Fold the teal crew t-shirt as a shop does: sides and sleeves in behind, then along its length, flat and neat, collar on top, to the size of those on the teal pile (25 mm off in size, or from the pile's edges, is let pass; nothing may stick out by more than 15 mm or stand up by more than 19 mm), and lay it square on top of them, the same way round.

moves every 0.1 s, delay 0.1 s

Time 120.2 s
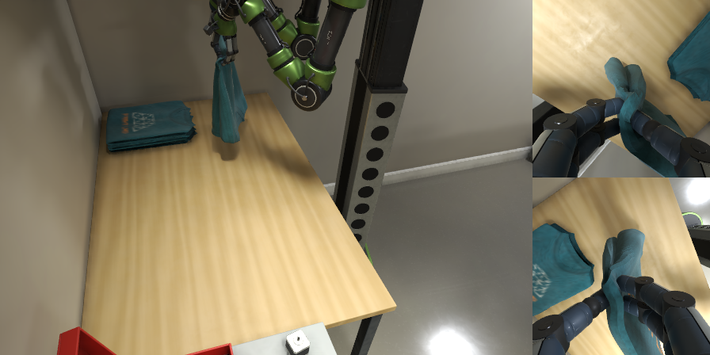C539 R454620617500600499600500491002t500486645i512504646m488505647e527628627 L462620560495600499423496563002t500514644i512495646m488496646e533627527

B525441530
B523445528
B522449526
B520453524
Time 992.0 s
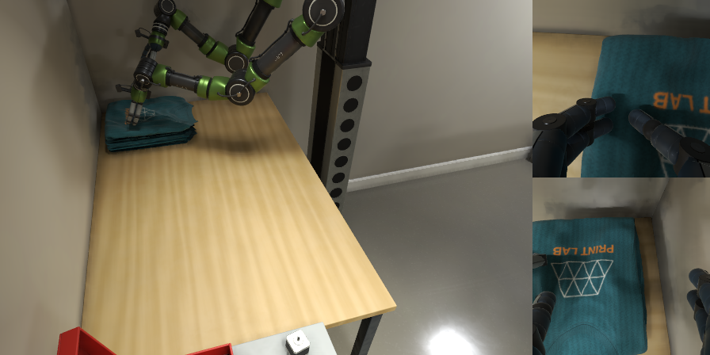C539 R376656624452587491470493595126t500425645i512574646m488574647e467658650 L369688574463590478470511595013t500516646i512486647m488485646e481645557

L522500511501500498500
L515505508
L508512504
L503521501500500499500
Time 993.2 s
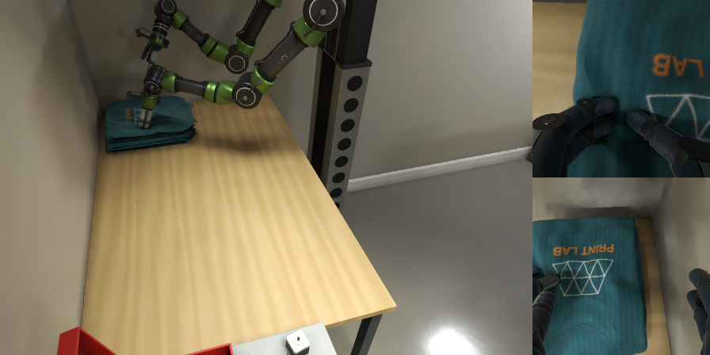C539 R376656624452587491471493595126t500425645i512574646m488574647e467658650 L375698578465591479470510595011t500514645i512486647m488485646e485648558

L502489499
L502475499
L502464499t500503501
L502469499t500501501
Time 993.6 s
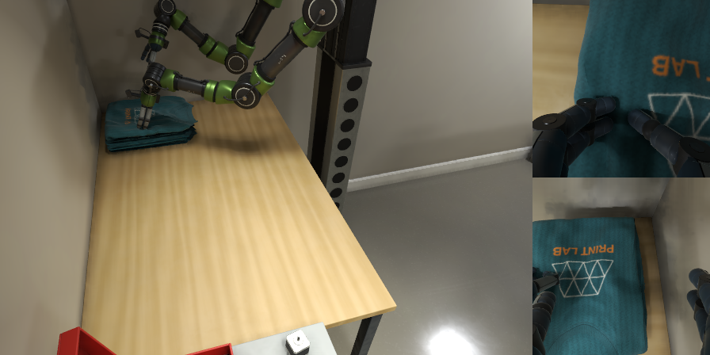C539 R376657624452587491470493595126t500425645i512574646m488574647e467658650 L375695578466592479471510595013t500516645i512486647m488485647e485648558

L502483499t500499500
hold
hold
hold
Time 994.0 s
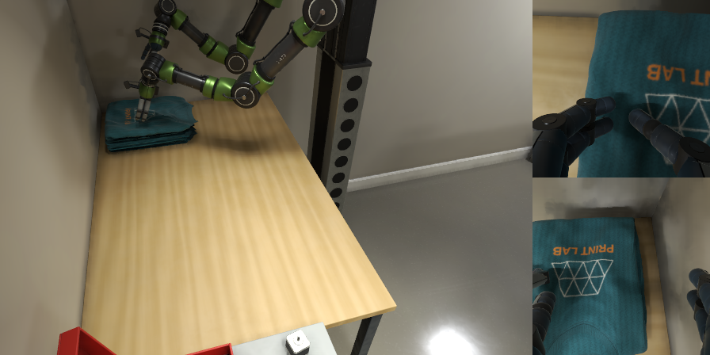C539 R376656624452587491471493595126t500425645i512574646m488574647e467658650 L376687578466592479471510595013t500516646i512486647m488485647e485647558

L501497499t500503500i500496500m500496500
L502495498500500501500t500512500i500488500m500488500
L502490497t500520500i500480500m500480500
L502487496500500502500t500525500i500475500m500475500
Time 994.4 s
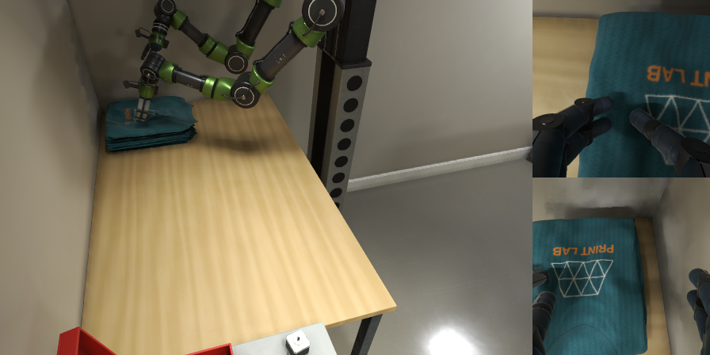C539 R376656624452587491470493595126t500425645i512574646m488574647e467658650 L376687578466592479471510595020t500519646i512482647m488482647e485647558

L502481495500500502500t500527500i500472500m500473500
L502477495500500503500t500527499i500472499m500472499
L502473494500500503500t500527499i500472499m500473499
L502471494500500503500t500522500i500478500m500476499
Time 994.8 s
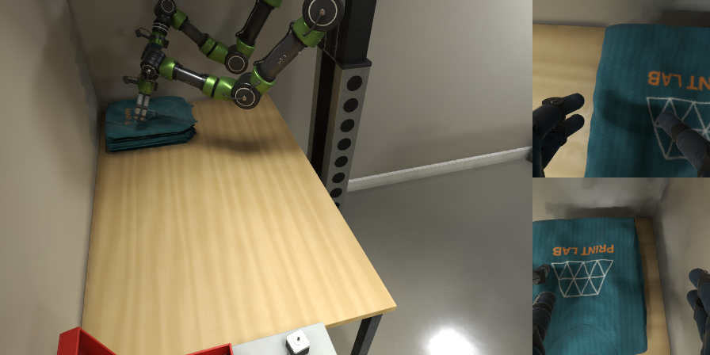C539 R376656624452587491470493595126t500425645i512574646m488574647e467658650 L376681576463591479470510595082t500551646i512451647m488451648e485648557

L502469493500500503500i500486500m500484499
L502468493500500503500t500508500i500492500
L502468493500500503500
L502468494
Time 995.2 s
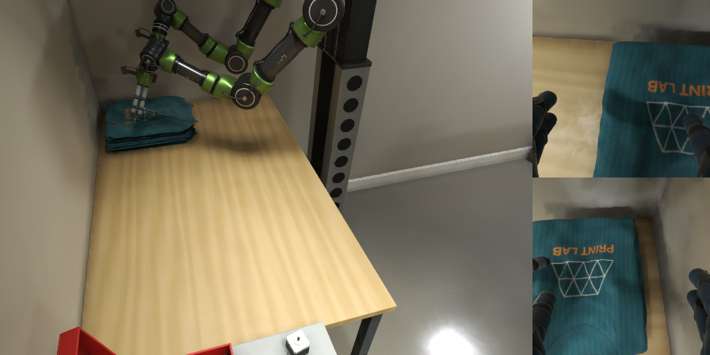C539 R376656624452587491470493595126t500425645i512574646m488574647e467658650 L376669574459589479470508595126t500574646i512427647m488427646e485647556

L501469494500500502500
L501468494500500502500
L501470494
L501472495500500501500
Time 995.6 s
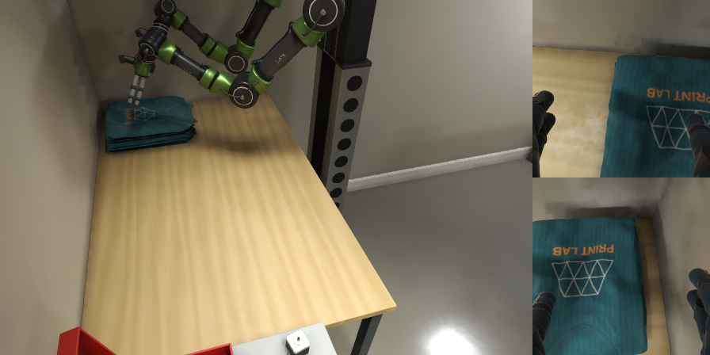C539 R376656624452587491470493595126t500425645i512574646m488574647e467658650 L376658572457588479470508595126t500575646i512426647m488426646e482646556

L501477496500500501500
L501481497500500501500
L501487498500500501500
L501491498
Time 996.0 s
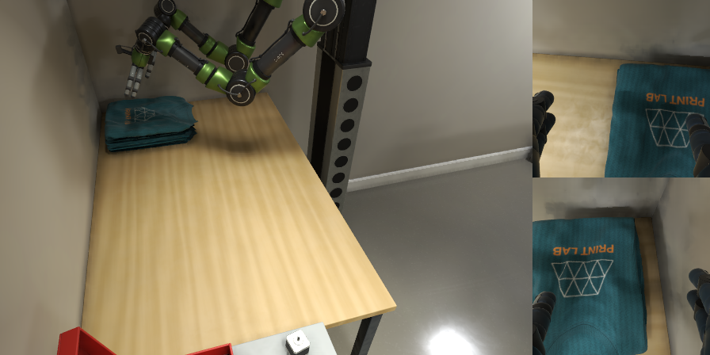C539 R376656624452587491470493595126t500425645i512574646m488574647e467658650 L376651571456587479470507595126t500575646i512426647m488426646e480644556

L501494499
hold
hold
hold
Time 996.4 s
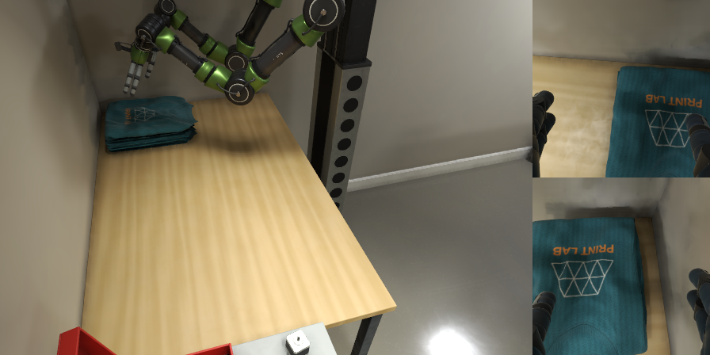C539 R376656624452587491470493595126t500425645i512574646m488574647e467658650 L376649570456587479470507595126t500575646i512426647m488426646e480643556

hold
R502494499e499495500 L502495499e500495499
R502487499e499487500 L502487499e500487499
R501477499e498478500 L502478499e499478499
R501470500e497473500 L502470499e498473500
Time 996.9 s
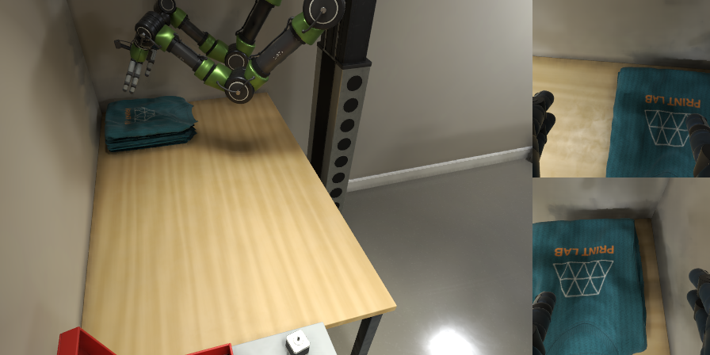C539 R376654624452587491471493595126t500425645i512574646m488574647e467656650 L376646570456587479470507595126t500575646i512426647m488426646e480642556

R502467500e496472500 L502467500e497471500
R502470500e497473500 L501470500e497472500
R501473499e498474500 L501473500e498473500
R501475499e499474500 L501475499e499474499
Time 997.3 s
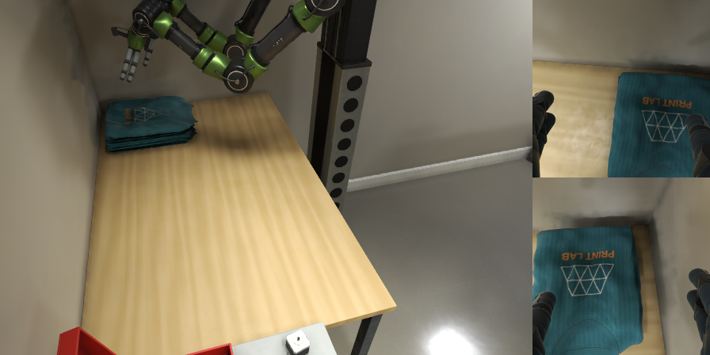C539 R376643624452587491471493595126t500425645i512574646m488574647e466647650 L376635571456587479470507595126t500575646i512426647m488426646e479632556

R501478499e501475500 L501478499e501475499
R502485499e503481500 L502486499e502482499
hold
hold
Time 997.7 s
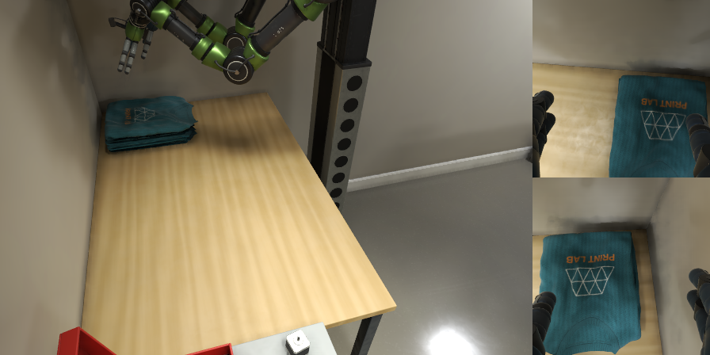C539 R376636624452587491470493595126t500425645i512574646m488574647e467638650 L376629571456587479470507595126t500575646i512426647m488426646e479624556

hold
L501500500t500498500i500502500m500503501
L503501500t500490500i500510500m500511501
L505505501t500489499i500511499m500513500
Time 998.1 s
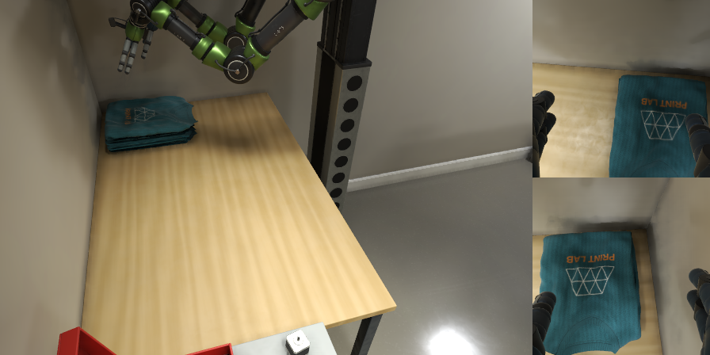C539 R376636624452587491470493595126t500425645i512574646m488574647e467638650 L376629571456587479470507595124t500572646i512430647m488430647e480624556

L508508501501500500500t500490499i500510499m500511499
L510512502501500499500t500490499i500510499m500510499
L511515503t500488500i500512500m500512500
L512518504501500499500t500488500i500512500m500513500
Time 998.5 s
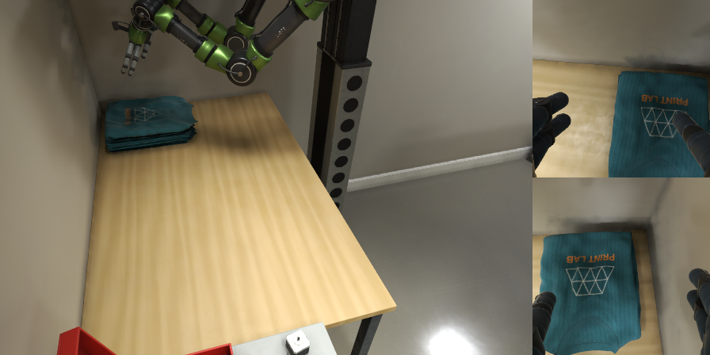C539 R376636624452587491470493595126t500425645i512574646m488574647e467638650 L378633572456588480470507595095t500557645i512444646m488445646e483626556

L514521505501500499500t500488500i500512500m500513500
L514522505501500499500t500488500i500512500m500512500
L514522504501500498500t500488500i500512500m500512500
L514522504t500488500i500512500m500512500
